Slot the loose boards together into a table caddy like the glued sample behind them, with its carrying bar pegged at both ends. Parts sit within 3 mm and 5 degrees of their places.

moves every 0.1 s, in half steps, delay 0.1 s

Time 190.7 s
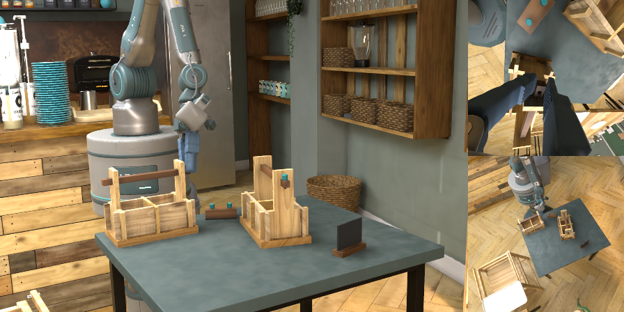C512 R467584611495594468548474416025e446437665

hold
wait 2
R498496499
hold
hold
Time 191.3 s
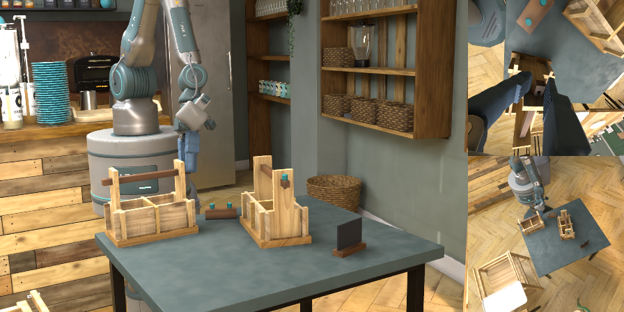C512 R467584611495594467548474416026e446437665

R499498502
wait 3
R499488502
R503476504
R505454507
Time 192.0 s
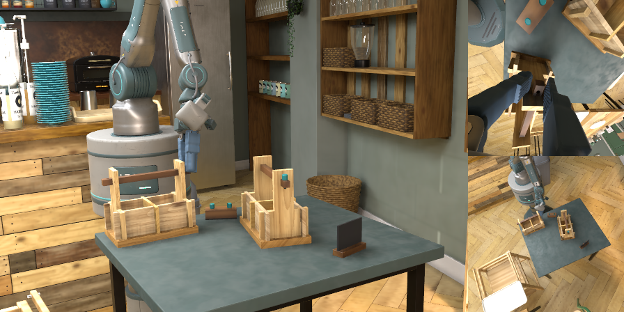C512 R467584611495594467548474416026e445437665

R509440509
R517440515504500497500
R527456522508500493500
R546484534513500487500
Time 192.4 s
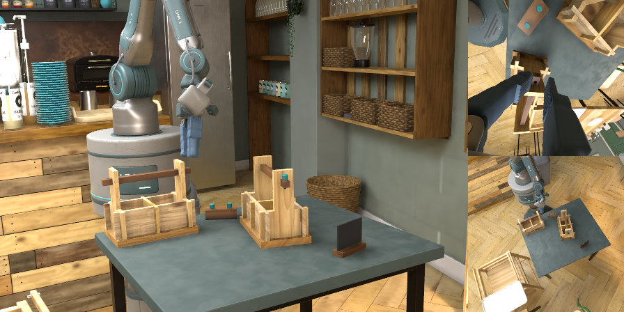C512 R470573613496595468548474416026e440432674

R562512547517502479500
R575532551520504474500
R579538547519506471500
R569534532512510472500
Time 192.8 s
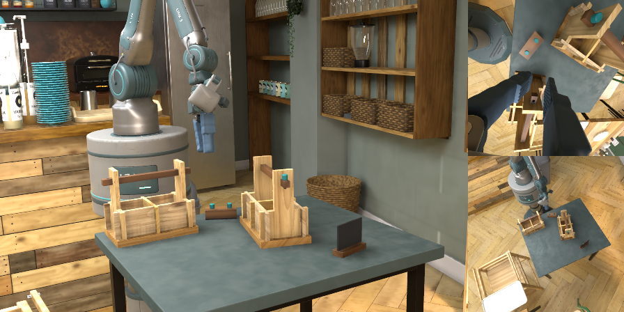C512 R482574621508597479544478413026e442432675

R553528520506512479500
R545524514503512481500
R539528506501514485500
R530534499496520489500
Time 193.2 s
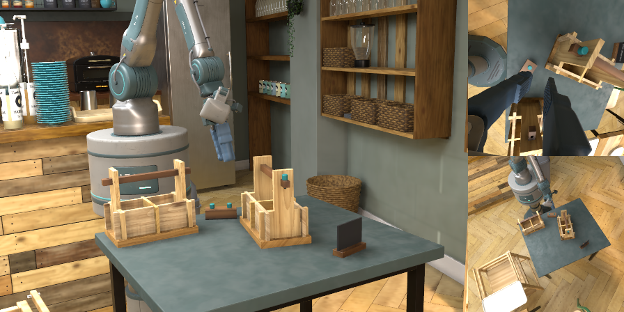C512 R495581626522596484533477408026e448436670

R521536495496524496500
R504530497496520500500
R491522500496514504500
R484516501496512507500
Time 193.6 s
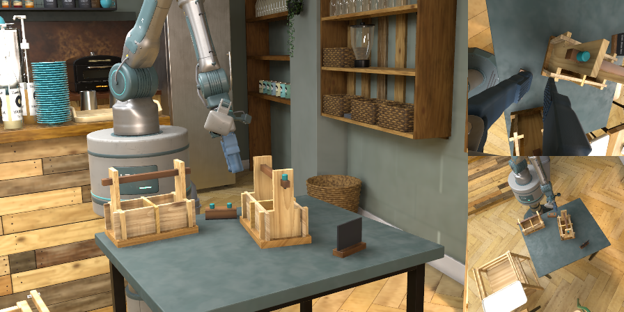C512 R500589625523595478518474405026e456441666

R483518503500512509500
R481520502499512511500
R472528506499516515500
R460536513502518519500
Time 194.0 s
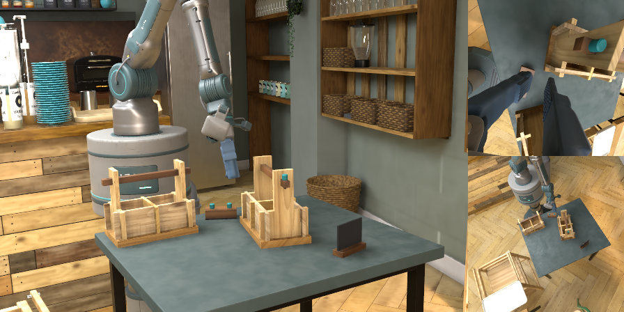C512 R497593625516595475512473405026e460443665

R461536514503516517500
R472530511501510512500
R486518506
R492510503
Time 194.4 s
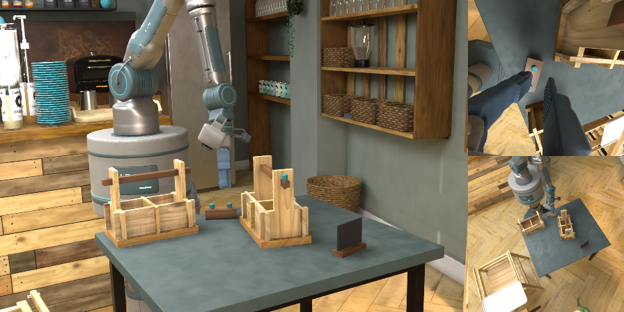C512 R490601627502597474504474403026e466448663

hold
hold
R496498503499500502500
hold
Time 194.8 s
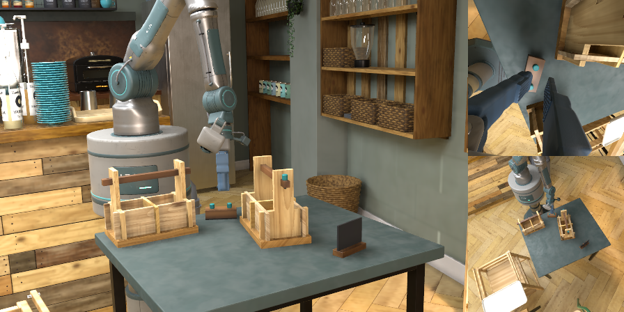C512 R489602627502597474504474403026e467449662

R499498502500500500500
hold
hold
hold
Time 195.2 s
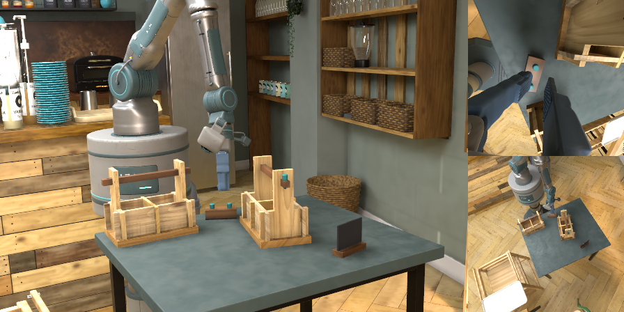C512 R489602627501597474504474403026e467449662

R498510504
R499524506
R501540507
R502548505500502500496
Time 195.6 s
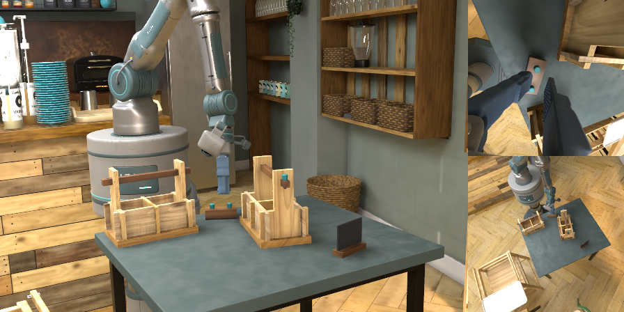C512 R490606627501597474504474403026e469451661

R500546504
R500536504499500497492
R498520504
R497510505
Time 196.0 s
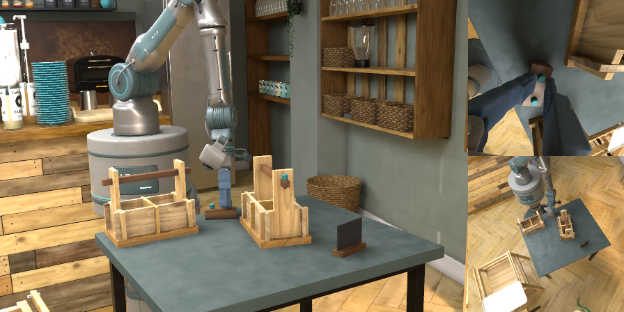C512 R490615628501597474504474403018e475459657

R498502504500500500500
hold
hold
hold
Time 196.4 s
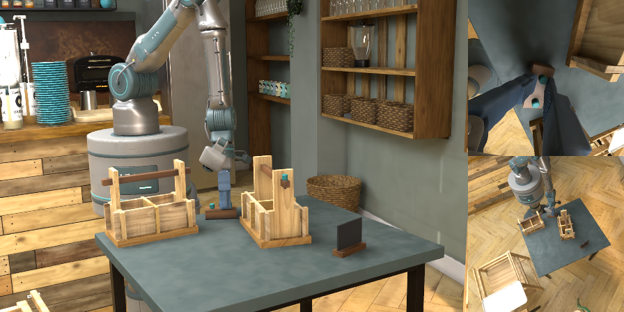C512 R490616628501597474504474403017e476460656

R498500504500500500491
R498500504500500500491
R499500502500500500491
R499500502500500500493
hold
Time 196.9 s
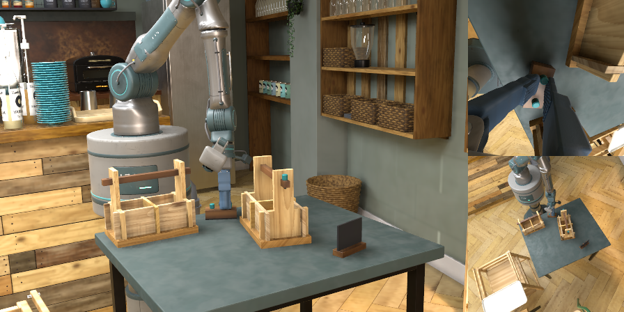C512 R490616628501597474504474403013e476460656

hold
R498494504
R498488504
R497476501
R497464501
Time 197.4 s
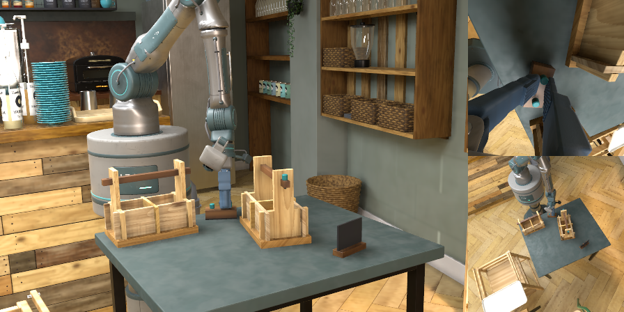C512 R490615628501597474504474403012e476459657

R499450497499500497500
R501438489500498496500
R502432470498494490500
R505428446496492485500
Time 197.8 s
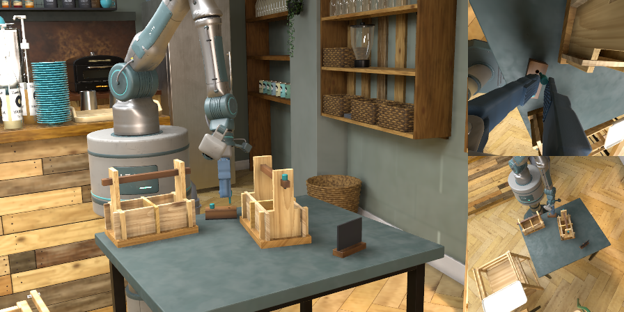C512 R491605627503597474504474404012e469451661

R501426427494488481500
R498428420493486483500
R493442438493490487500
R492458458493494492500
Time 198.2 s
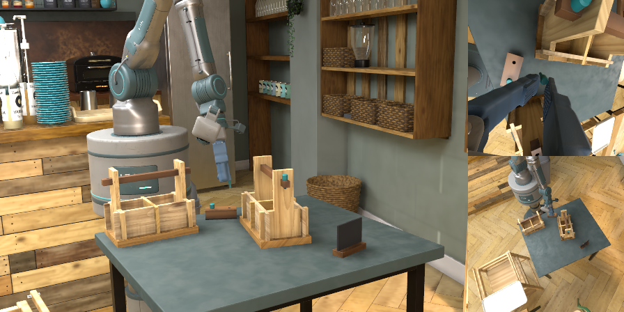C512 R491591613516595472509470405012e455443661

R490466470496494496500
R489470472496494494500
R487468469496494494500
R476458459494492495500
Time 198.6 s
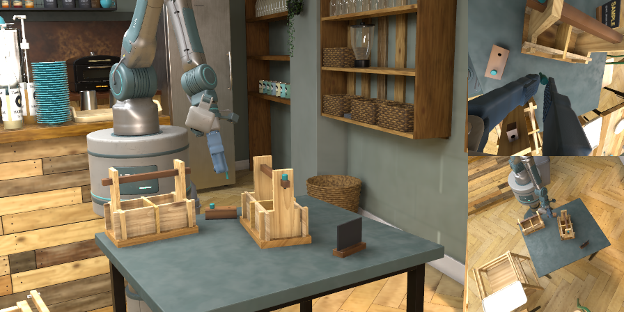C512 R490583605523593470512467406012e448440661

R461442444492488494500
R440438441493486496500
R422448445495486502500
R406466455499488506500
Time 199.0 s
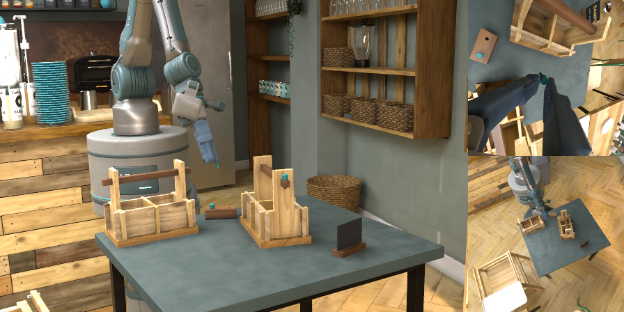C512 R482573594529590468518462409012e438436663

R396478466504490511500
R390484474504490513500
R388486477502490514500
R386484481500488513500
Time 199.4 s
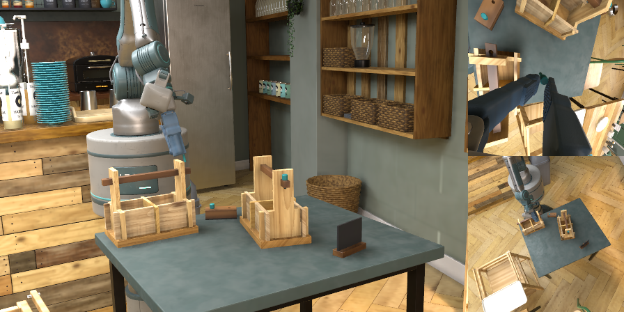C512 R461567586526592472528465411012e428434663

R386482483501490512500
R385482489501490512500
R386484494500492513500
R392492501502492514500
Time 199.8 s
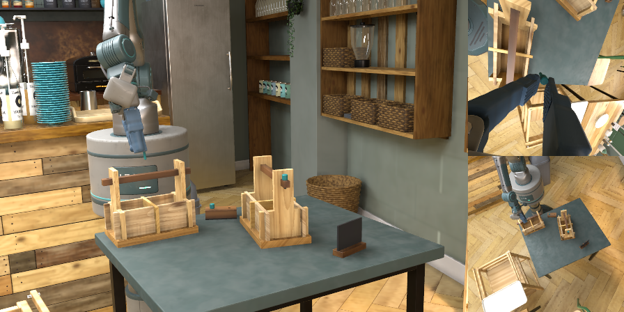C512 R437564582521594474538468413012e419433663

R399504505502494514500
R420516507503496513500
R450524506503498508500
R478520504
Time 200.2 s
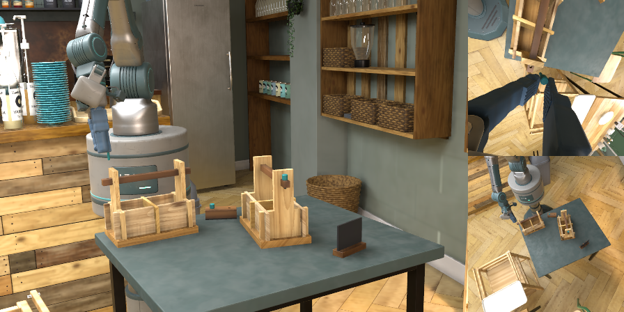C512 R416564582514596476545472415012e412433663

R494514504
R501506503499500502500
hold
hold
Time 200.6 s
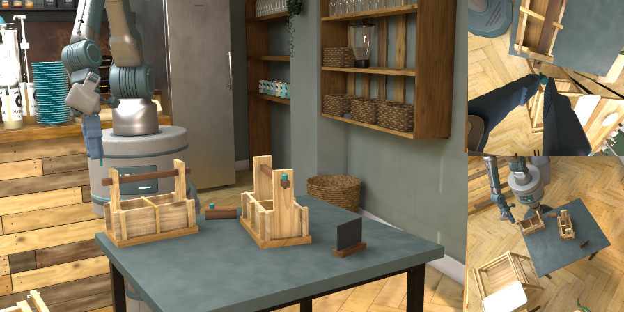C512 R413568583513597477546474415012e411434661

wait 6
R503498504
hold
hold
hold
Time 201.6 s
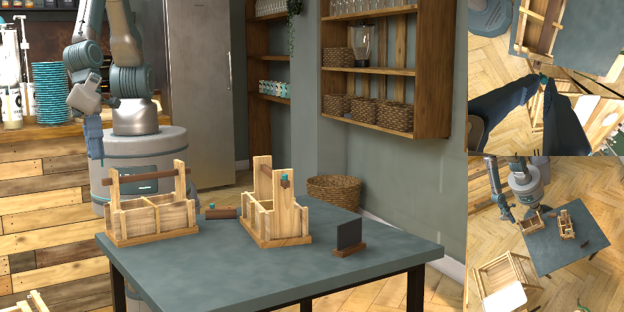C512 R414568583512597477546474415012e412434661

R504504504
R509510509
R512518511
R512520511
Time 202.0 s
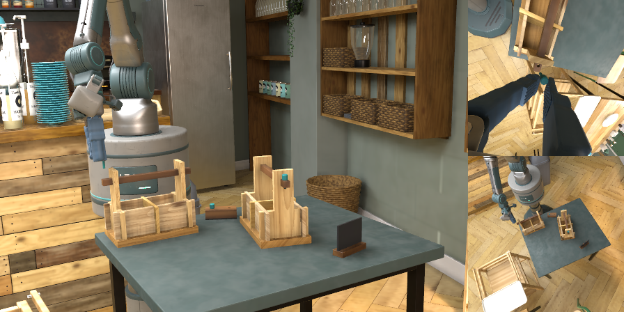C512 R415570584512597477546474415012e412434660

R509524509
R505524507
R503520504
R501514503
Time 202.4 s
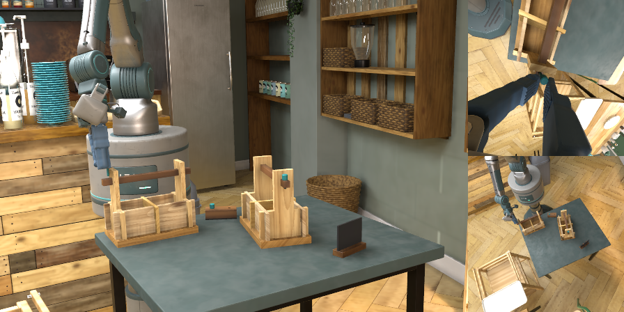C512 R416575585512597477546474415012e412436657

R499508502
R499506502
hold
hold
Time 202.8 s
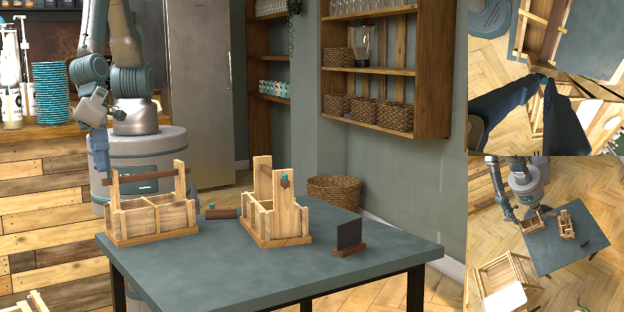C512 R416576585513596477546474415012e412437655

hold
R501502503
R501496503
R499488502
R497478501
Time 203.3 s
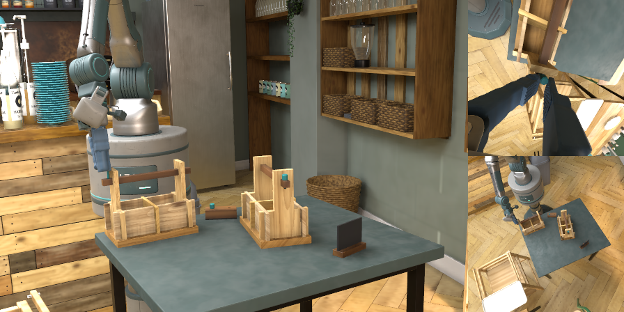C512 R416576585513597477546474415012e412437656

R494470499501500498500
R490466497
R491470495503498499500
R494478499
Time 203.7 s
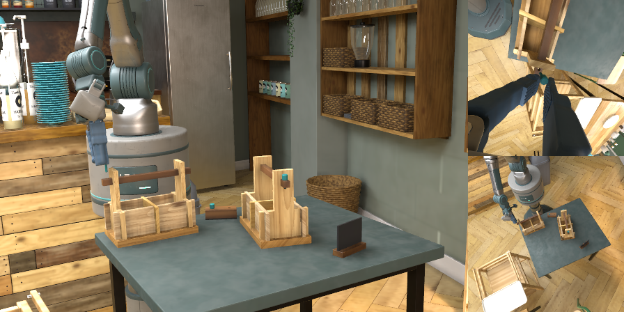C512 R415571584513597477546474415012e412435659

R498488499
hold
R501498503
hold
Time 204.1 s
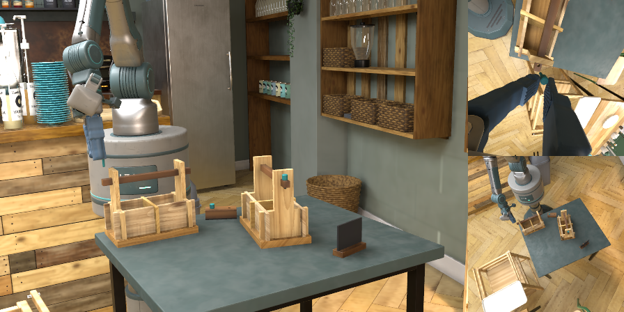C512 R414568584513597479546475415012e412434660

hold
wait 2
R503504504
R506510505
R508518506
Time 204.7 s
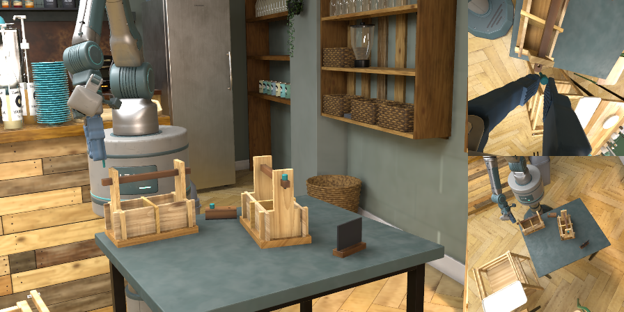C512 R415569584513597479546475415012e412434660

R508522506
R506524505
R504522502
R501518503
